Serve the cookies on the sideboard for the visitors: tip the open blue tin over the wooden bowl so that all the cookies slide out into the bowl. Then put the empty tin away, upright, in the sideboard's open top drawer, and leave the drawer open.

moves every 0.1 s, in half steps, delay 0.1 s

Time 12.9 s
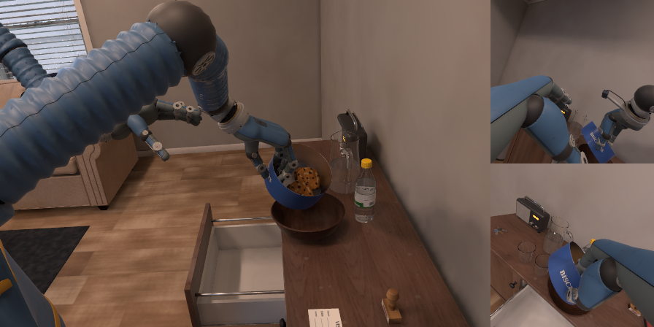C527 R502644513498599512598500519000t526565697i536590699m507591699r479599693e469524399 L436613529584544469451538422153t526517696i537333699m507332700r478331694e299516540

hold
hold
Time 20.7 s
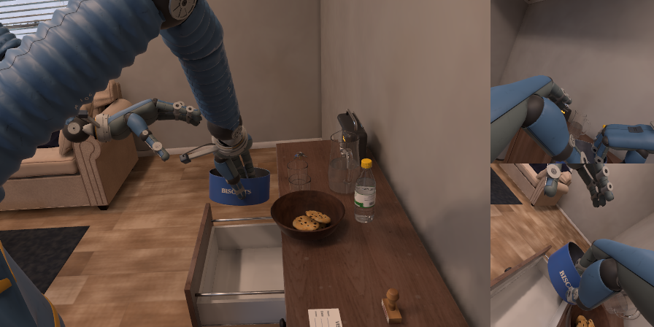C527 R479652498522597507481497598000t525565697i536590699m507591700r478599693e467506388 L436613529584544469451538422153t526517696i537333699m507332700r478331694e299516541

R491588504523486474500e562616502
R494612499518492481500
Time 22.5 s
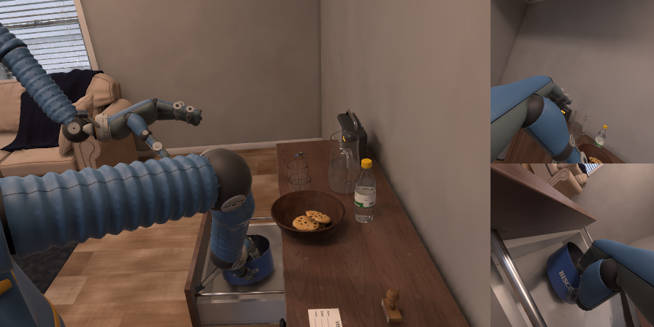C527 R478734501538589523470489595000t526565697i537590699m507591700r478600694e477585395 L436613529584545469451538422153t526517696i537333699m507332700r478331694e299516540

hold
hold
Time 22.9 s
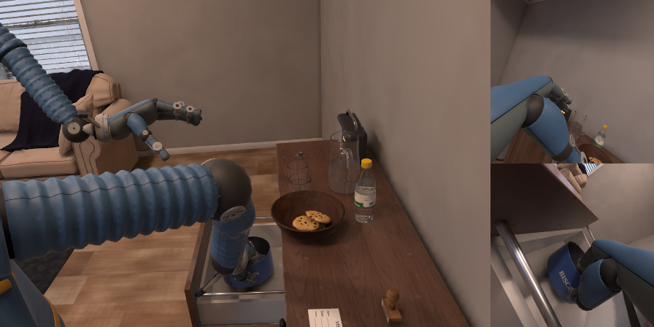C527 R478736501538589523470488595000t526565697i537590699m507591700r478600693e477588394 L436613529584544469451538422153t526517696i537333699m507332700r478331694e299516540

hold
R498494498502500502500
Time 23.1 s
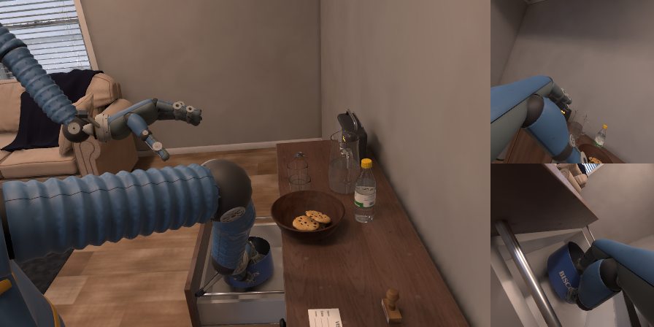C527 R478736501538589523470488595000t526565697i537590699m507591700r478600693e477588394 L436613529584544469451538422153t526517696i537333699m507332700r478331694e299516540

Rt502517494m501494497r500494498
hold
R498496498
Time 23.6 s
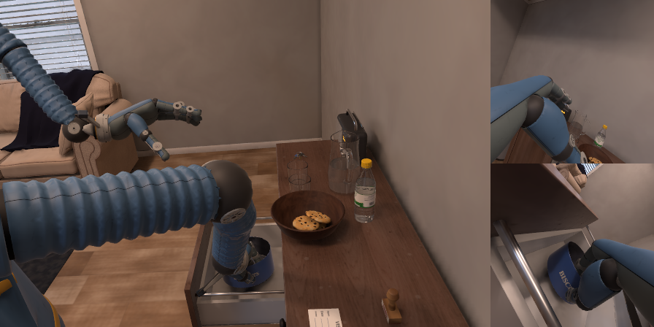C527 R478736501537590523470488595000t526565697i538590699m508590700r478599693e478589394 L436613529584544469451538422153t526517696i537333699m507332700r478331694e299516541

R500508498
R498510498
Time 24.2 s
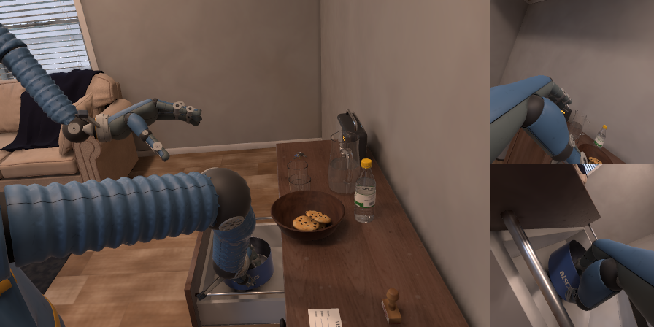C527 R478740501537590524471487595000t527564697i538589699m508590700r478598693e477592393 L436613529584544469451538422153t526517696i537333699m507332700r478331694e299516540

R499510496
R499510496t501518494m500496498r500495498
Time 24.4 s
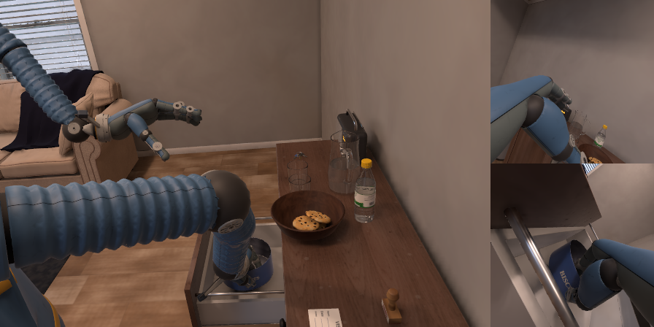C527 R478741501537590524471487595000t527564697i538589699m508590699r478597693e476593393 L436613529584544469451538422153t526517696i537333699m507332700r478331694e299516540

R500510498
R498510498
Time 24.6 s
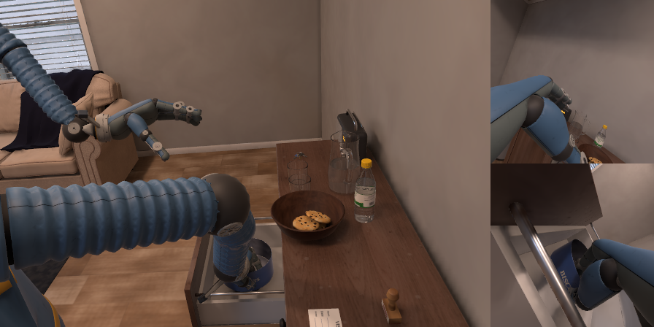C527 R478742501537590524471487595000t527564697i538589699m508589699r478596692e476595393 L436613529584544469451538422153t526517696i537333699m507332700r478331694e299516540

R498512498
R499494496
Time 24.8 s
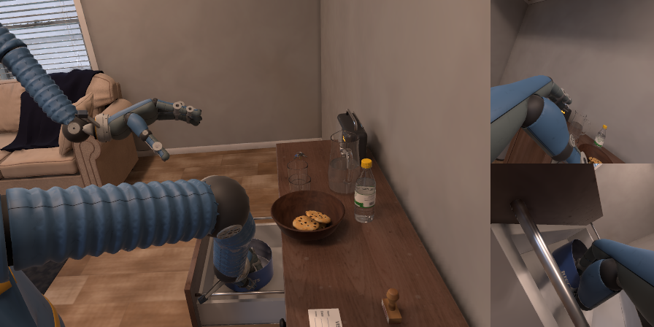C527 R478743501537590524471487595000t527564697i538589699m508589699r478596692e476596393 L436613529584544469451538422153t526517696i537333699m507332700r478331694e299516540

R499494496
hold
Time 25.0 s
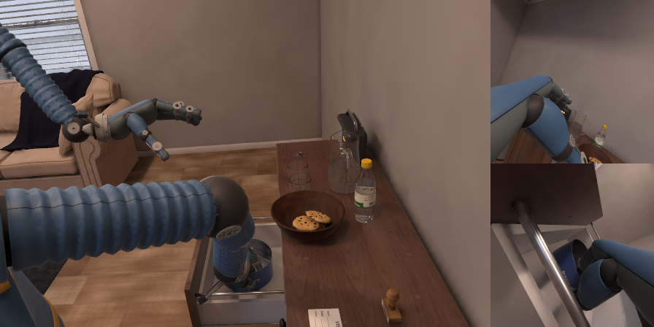C527 R478743501537590524471487595000t527564697i538589699m508589699r478596692e476596393 L436613529584544469451538422153t526517696i537333699m507332700r478331694e299516541

hold
hold
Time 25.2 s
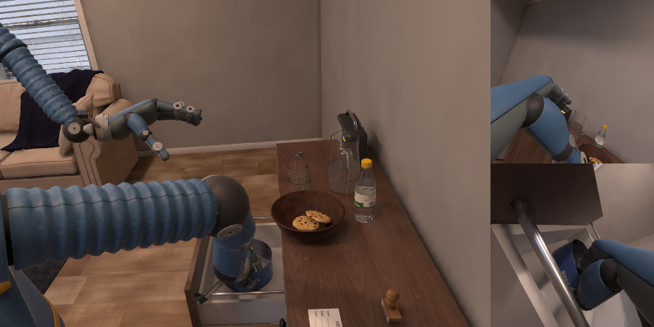C527 R478743501537590524471487595000t527564697i538589699m508589699r478596692e476595393 L436613529584544469451538422153t526517696i537333699m507332700r478331694e299516541

hold
R498496498t500511497i499491497m500498500r500498499
Rt500501500i500499500m500499500r500499500
Rt500499500i500501500m500501500r500501500
Rt500498500i500502500m500503500r500503500
R500498498500500500500t500497499i500503499m500504499r500504500
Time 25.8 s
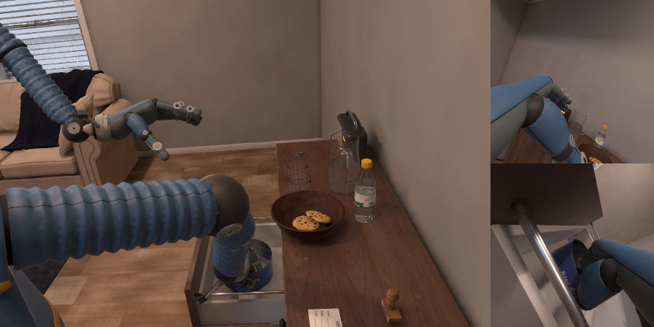C527 R478743501537590524471487595002t527562698i538590699m508589700r477596692e476595393 L436613529584544469451538422153t526517696i537333699m507332700r478331694e299516541

Rt500491500i500507500m500507500r500508500
Rt500487500i500511500m500509500r500509501
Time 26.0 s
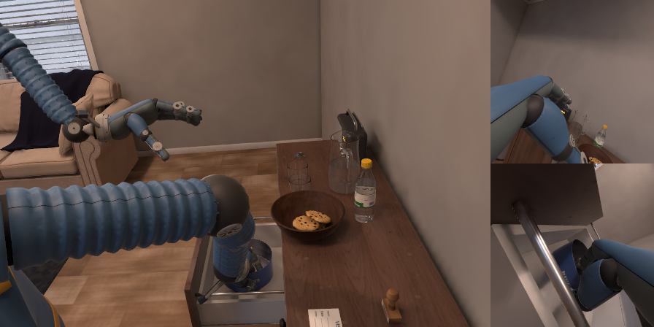C527 R478743501537590524471487595005t527561698i537592699m508592699r477598692e476595393 L436613529584544469451538422153t526517696i537333699m507332700r478331694e299516541

Rt500490501i500507501r500505501
Rr500500501
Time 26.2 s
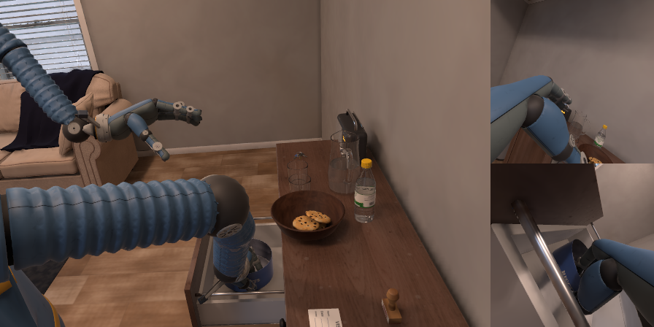C527 R478743501537590524471487595013t527556697i538595699m508595699r477602692e476595393 L436613529584544469451538422153t526517696i537333699m507332700r478331694e299516541

Rr501496501
R498486498t500495500i500505500m500505500r501501500
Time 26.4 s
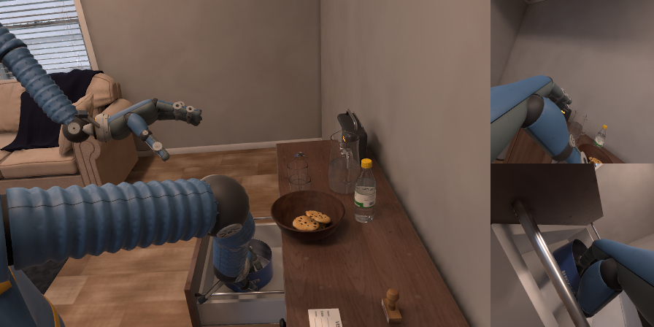C527 R478743501537590524471487595026t527549698i537601700m508600699r477606693e476595393 L436613529584544469451538422153t526517696i537333699m507332700r478331694e299516541

R498466498
R498438498r500503500
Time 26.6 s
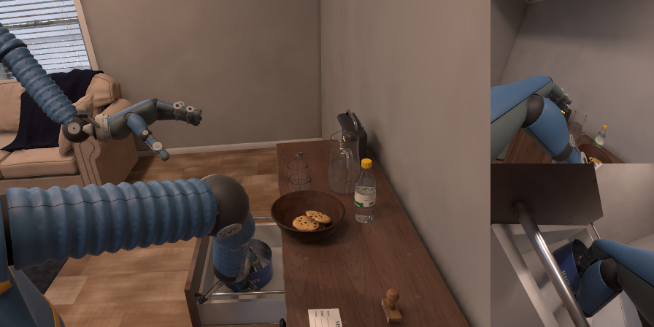C527 R478743501537590524471487595026t527548698i537601700m508601699r478603694e476595393 L436613529584544469451538422153t526517696i537333699m507332700r478331694e299516541

R500412498
R500392498
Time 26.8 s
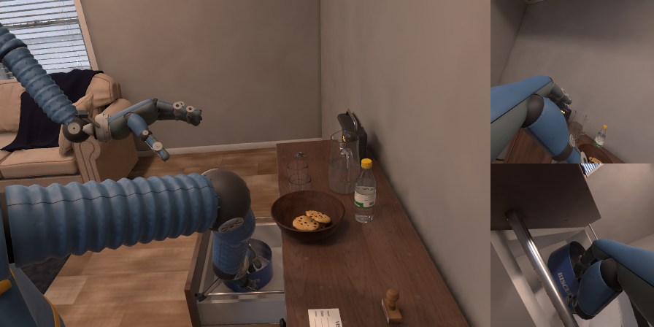C527 R478739501537589524470486595035t527544698i538605700m508605699r478606693e477591393 L436613529584544469451538422153t526517696i537333699m507332700r478331694e299516541

R498378498e515388511
R498370498t500493500i499507500m500507500r500507500e510380510
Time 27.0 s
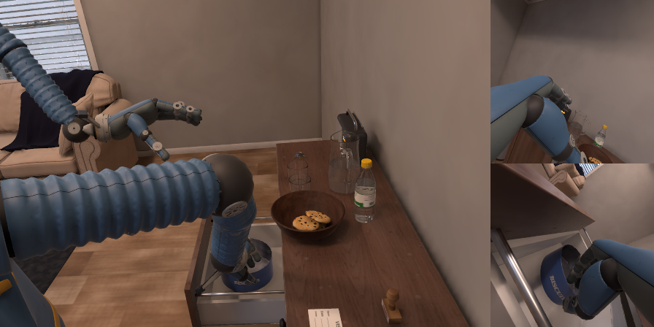C527 R478733501537589525470486595036t527544698i538606700m508605699r478607694e479583394 L436613529584544469451538422153t526517696i537333699m507332700r478331694e299516541

R496368499t500485500i499515500m500516500r500514500e506378509
R494368499t500478500i500522500m500518500r500520500e499378506
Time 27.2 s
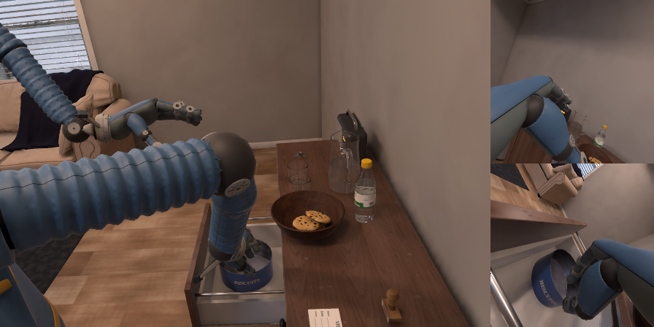C527 R478723501538589525471486594036t527544698i537606700m508606699r478607694e480573394 L436613529584544469451538422153t526517696i537333699m507332700r478331694e299516541

R493368497t500474500i500525500m500519501r500522500e493378506
R491366498t500473500i500526500m500522501r500526500e488378503
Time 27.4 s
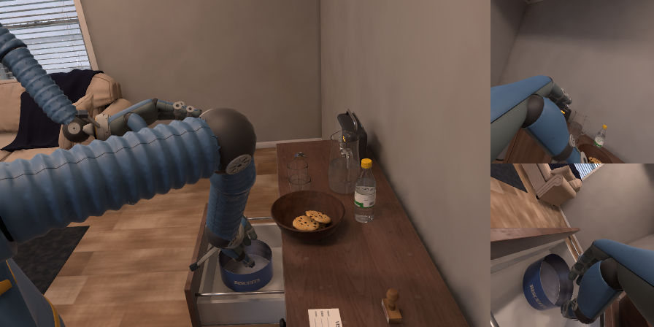C527 R477709501537589525470486594064t526530698i537620700m507620699r478620694e481562394 L436613529584544469451538422153t526517696i537333699m507332700r478331694e299516540

R490366500t500474500i500523500m500524501r500525501e482378502
R487366499t500476500i500526500m500527501r500523499e476380501
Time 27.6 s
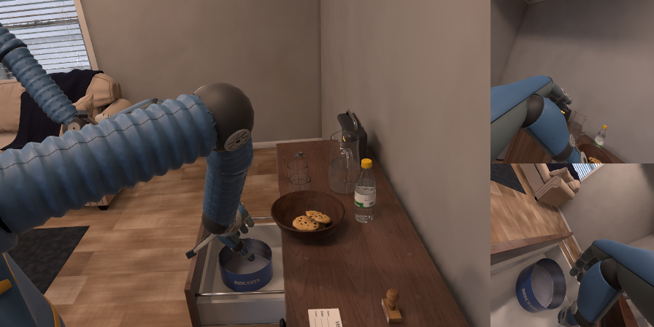C527 R477698501537589525470486594096t526513698i537637700m507632700r478636694e481552393 L436613529584544469451538422153t526517696i537333699m507332700r478331694e299516541

R484368500t500480499i500517500m500527499r500519499e469380501
R481372498t500486497r500513499e465386500
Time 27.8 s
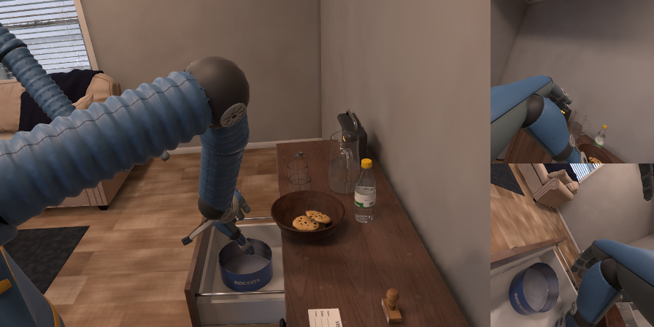C527 R476688501537589525470486594130t526496699i537654701m507649701r478652695e480542393 L436613529584544469451538422153t526517696i537333699m507332700r478331694e299516541

R479380499t500493498i500505498r500509500e461394499
R479394499r500506500e461408501
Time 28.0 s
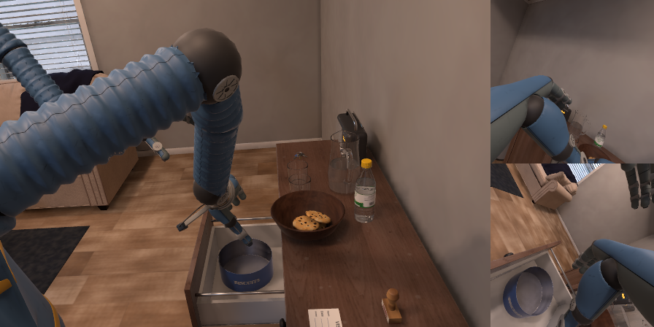C527 R474677501537589525470486594152t526486697i537663700m507665700r478663694e477531392 L436613529584544469451538422153t526517696i537333699m507332700r478331694e299516541

R479414499e466428502
R483440498
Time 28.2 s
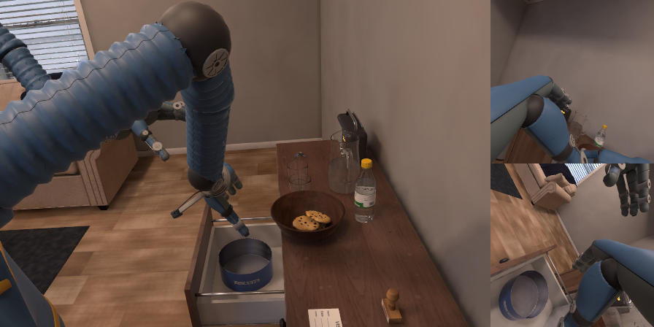C527 R472668501537589525470486595154t526482696i537662700m507667700r478667694e475523391 L436613529584544469451538422153t526517696i537333699m507332700r478331694e299516541

R489466496
hold
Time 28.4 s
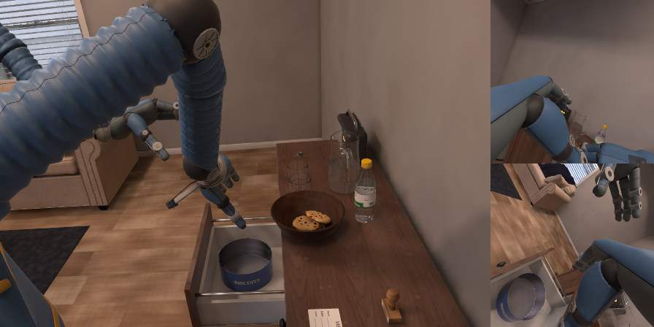C527 R471662501537590524471487595154t526482696i537662700m507667700r478669694e472517390 L436613529584544469451538422153t526517696i537333699m507332700r478331694e299516541

hold
hold
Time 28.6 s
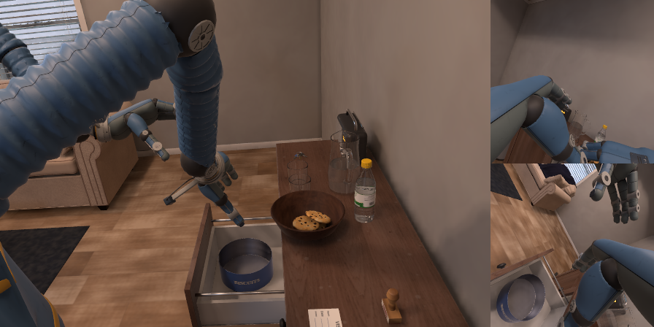C527 R470660501537590524471487595154t526482696i537662700m507667700r478669694e471515391 L436613529584544469451538422153t526517696i537333699m507332700r478331694e299516541

R500496498
hold
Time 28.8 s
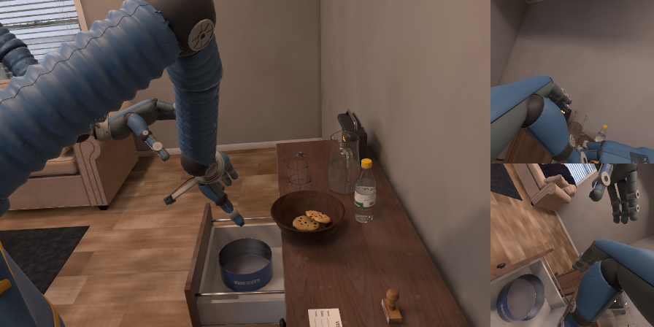C527 R470660501537590524471487595154t526482696i537662700m507667700r478669694e471515391 L436613529584544469451538422153t526517696i537333699m507332700r478331694e299516541

hold
hold
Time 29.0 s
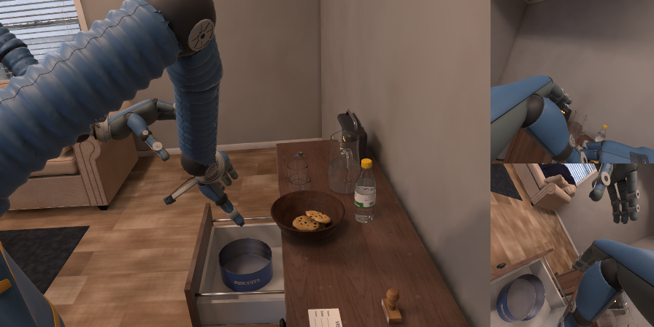C527 R470660501537590524471487595154t526482696i537662700m507667700r478669694e471515391 L436613529584544469451538422153t526517696i537333699m507332700r478331694e299516541

R500498498
hold
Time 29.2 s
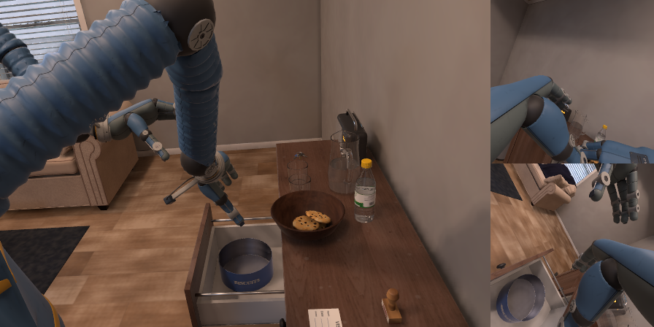C527 R470660501537590524471487595154t526482696i537662700m507667700r478669694e471515391 L436613529584544469451538422153t526517696i537333699m507332700r478331694e299516541

hold
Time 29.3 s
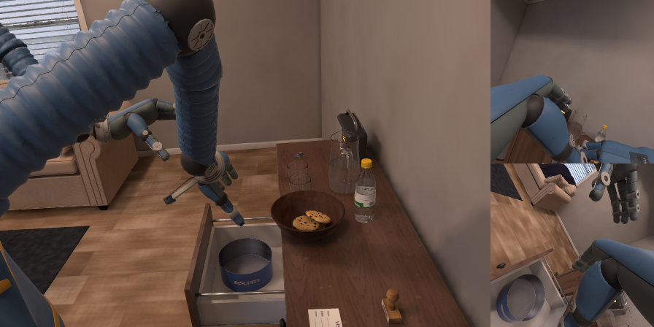C527 R470660502537590524471487595154t526482696i537662700m507667700r478669694e471515391 L436613529584544469451538422153t526517696i537333699m507332700r478331694e299516541

hold
hold
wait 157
done
